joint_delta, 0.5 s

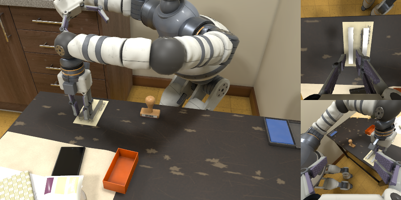R joints 125 52 113 106 141 72 -21, 365 -55 213, -20 82 -54, 95 2 -32, 120. L joints 138 19 75 83 -71 -84 103, 486 72 24, 0 0 -100, -69 72 0, 28. Torso joints 324. Camera 670 713 576, -45 -64 -63, -82 57 0

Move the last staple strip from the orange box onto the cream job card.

R498501499501500499499500 L507500516492505479497499 T501
